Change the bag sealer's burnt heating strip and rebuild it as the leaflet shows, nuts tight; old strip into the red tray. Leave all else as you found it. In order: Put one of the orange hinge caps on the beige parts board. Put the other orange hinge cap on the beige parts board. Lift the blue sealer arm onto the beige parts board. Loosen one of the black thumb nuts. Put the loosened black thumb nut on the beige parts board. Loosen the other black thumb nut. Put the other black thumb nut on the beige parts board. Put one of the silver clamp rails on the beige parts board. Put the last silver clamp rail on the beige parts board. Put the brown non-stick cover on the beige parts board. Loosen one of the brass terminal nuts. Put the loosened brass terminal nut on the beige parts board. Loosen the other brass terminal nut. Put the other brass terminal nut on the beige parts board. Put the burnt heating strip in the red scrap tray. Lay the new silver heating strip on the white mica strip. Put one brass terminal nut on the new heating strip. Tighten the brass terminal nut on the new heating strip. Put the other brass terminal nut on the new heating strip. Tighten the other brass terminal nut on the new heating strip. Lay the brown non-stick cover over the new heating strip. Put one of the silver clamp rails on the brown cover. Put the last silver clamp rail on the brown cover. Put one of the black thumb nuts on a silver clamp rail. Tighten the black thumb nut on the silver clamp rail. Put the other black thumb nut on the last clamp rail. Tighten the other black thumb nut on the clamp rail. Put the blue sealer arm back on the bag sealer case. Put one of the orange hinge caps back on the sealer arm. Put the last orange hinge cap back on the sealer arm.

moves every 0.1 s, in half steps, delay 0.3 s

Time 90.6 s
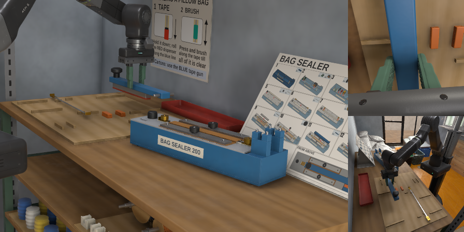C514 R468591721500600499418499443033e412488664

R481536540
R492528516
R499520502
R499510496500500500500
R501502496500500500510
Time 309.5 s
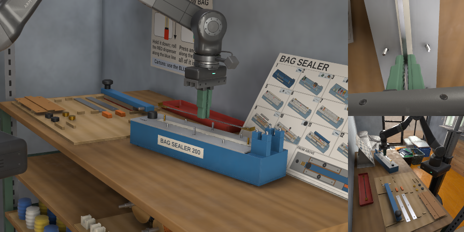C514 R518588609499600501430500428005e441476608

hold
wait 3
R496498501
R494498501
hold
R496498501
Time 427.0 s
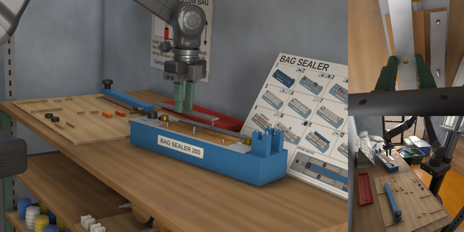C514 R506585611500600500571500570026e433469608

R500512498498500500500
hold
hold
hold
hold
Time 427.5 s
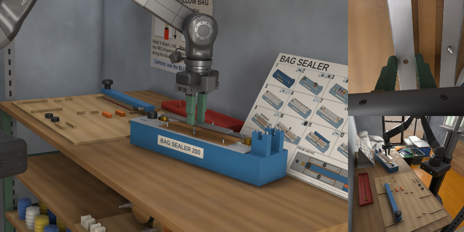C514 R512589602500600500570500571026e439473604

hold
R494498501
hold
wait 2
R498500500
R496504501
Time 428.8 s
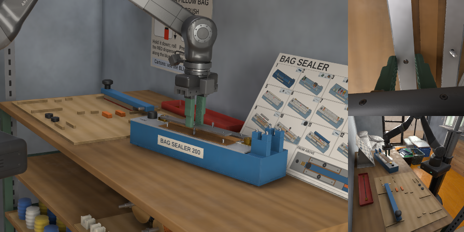C514 R512591602500600500570501571026e440474605

R496508499
R496508499
R498508500
R498508499
R498504499
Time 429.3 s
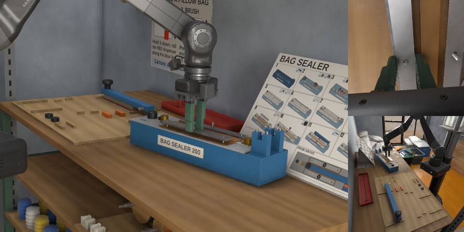C514 R512594602500600500570500571026e441475605

R496500499
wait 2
R496500499500498500510
R496500499500500500503
R496488499500500500500
R499466502
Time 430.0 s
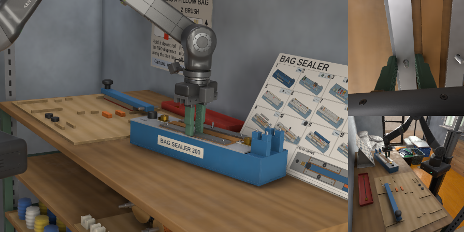C514 R512596602500600500570500571026e442476605

R484452516500492498500
R450456537500478500500
R425468556502466500506
R417482564500460500500
R415492565500460500500
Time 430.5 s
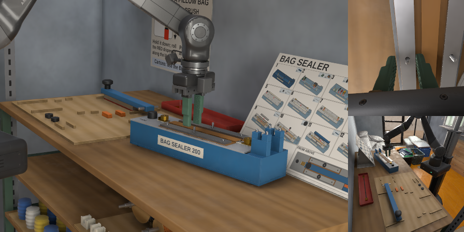C514 R509589604500600500566500575029e438473605

R415496565500460500500
R415498565500460500500
R414500567500460500500
R413502565500460502500
R413504565500460502500
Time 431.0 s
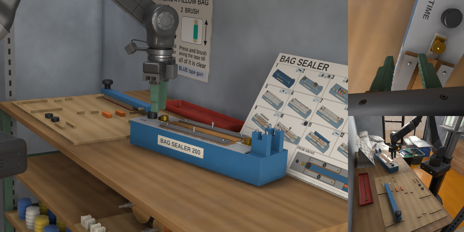C514 R486586622501600500534500594035e422463612

R415506565502460500500
R413508565502460500500
R413508565500460502500
R415508565500460502500
R415510565500460502500
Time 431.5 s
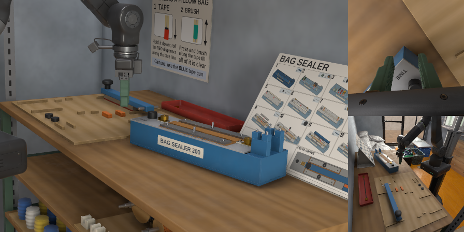C514 R465587639501600500499500600035e408458619

R415512565502460501500
R415512565502460500500
R417514564500460500500
R417516564500460502500
R418518566500460502500
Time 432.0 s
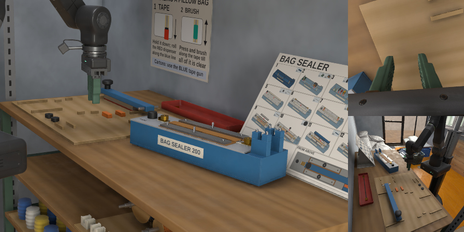C514 R439591659500600500457500590035e397456627

R419520564502462501500
R422522561502464501500
R436524549500470502500
R457524533500480502500
R478518518500488500500
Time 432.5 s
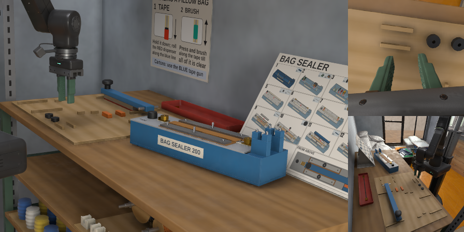C514 R416596676500600500427500568035e386458637

R491508506
R498500500502500501500
hold
hold
R502518500
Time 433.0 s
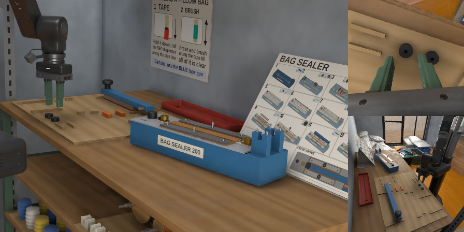C514 R408600683500600499418501557035e382462645

R500536500
R500540500
R500536500
R500530498
R500520498
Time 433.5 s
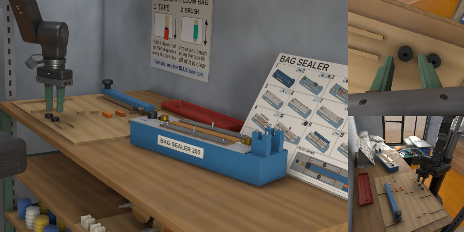C514 R408605684500600500418500557035e383464648

R500510498
hold
hold
R501498498500500500465
hold
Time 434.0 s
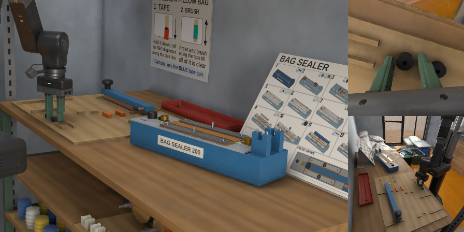C514 R408612684500600500418500557035e384468655

hold
hold
hold
hold
hold
hold
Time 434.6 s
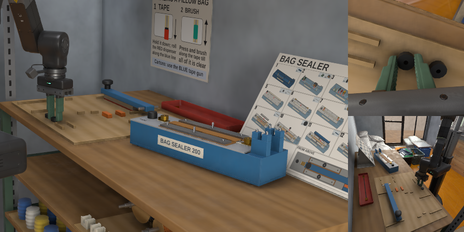C514 R408612684500600500418500557024e385468655

hold
hold
R501500496
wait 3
R507482494500498500500
R517464487500492500500
R541454473500482500500
R562452460500472500500
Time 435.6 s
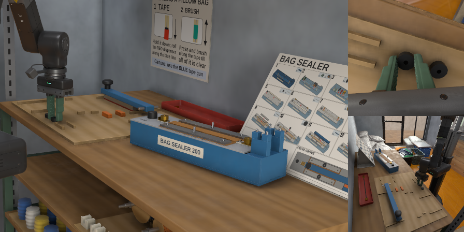C514 R408612684500600500418500557023e385468654

R577456452500466500500
R582464451500464498500
R586468450500462498500
R588472447500460498500
R588474447500460498500
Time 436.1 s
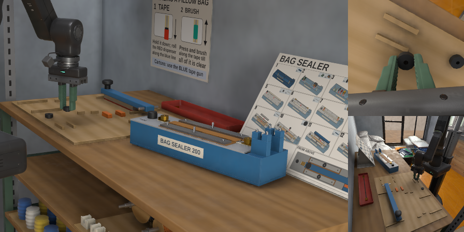C514 R421600676499600500408499539023e390461642

R588478447500462498500
R588478447500462498500
R588480447500460498500
R590482447500460498500
R590484447498460499500
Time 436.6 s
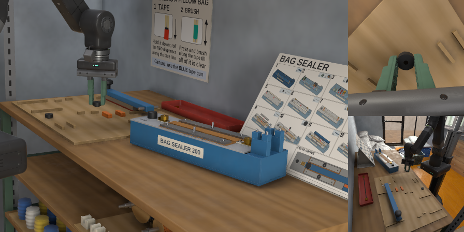C514 R446593661499600501400499503023e401459631

R588484447498460499500
R588484447500460498500
R588486447500460500500
R588486447500460500500
R588488447500462498500
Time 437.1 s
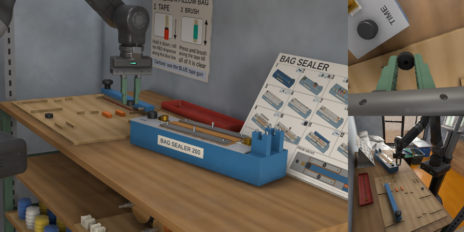C514 R471588647500600500406499465023e413461624

R588490447500462498500
R587492445500460498500
R587492445500460498500
R586494448500460498500
R584498450500460500500
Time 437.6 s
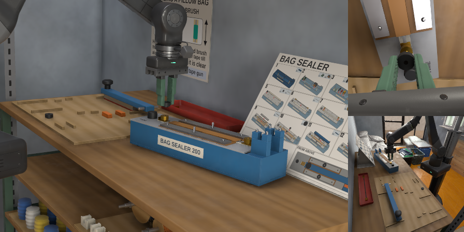C514 R496585632499600500426499433023e426467618

R575504454500466500500
R561510462500472498500
R533516477500482498500
R508520492
R500512498
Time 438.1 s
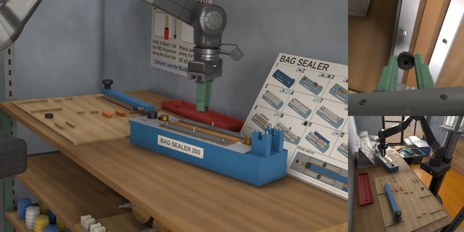C514 R520585618499600500456499410023e441477612

R498502500
hold
hold
hold
hold
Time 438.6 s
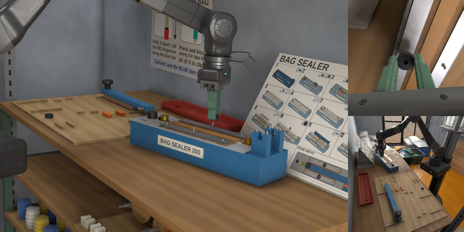C514 R525588615500600500463500407023e446481611

R494496501
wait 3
R498500500
R496506501
R496508501
R498508500
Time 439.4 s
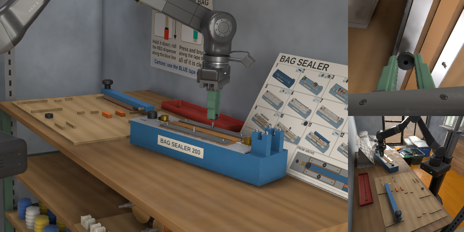C514 R524588615500600500463499407023e445481611

R498508499
R498508499
R498510499
R496510501
R496506501
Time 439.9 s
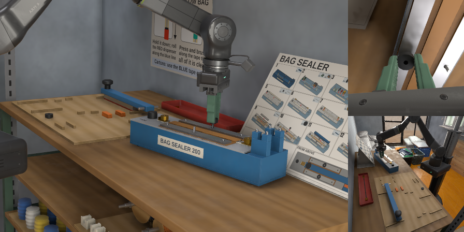C514 R524591615500600500463500407023e446482611

R498502499
hold
hold
R498500499500546500500
R498500499500592500500
R498500499500606500500
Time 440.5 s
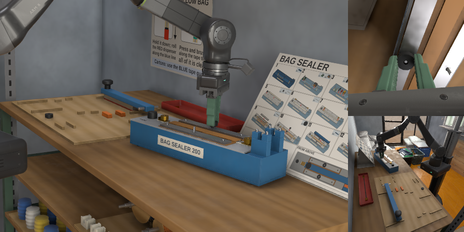C514 R524593615500600500463500407023e447483612

R498500499500608500500
R498500499500610500500
R498500499500610500500
R498500499500608500500
R498500499500608500500
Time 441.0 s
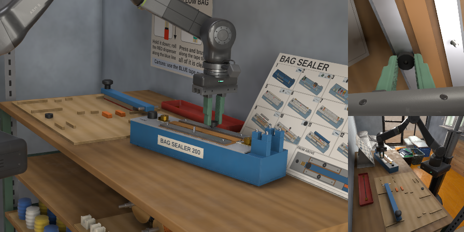C514 R524593615500600500409500458023e447483612

R498500499500610500500
R498500499500610500500
R498500499500608500500
R498500499500608500500
R495500497500608500500
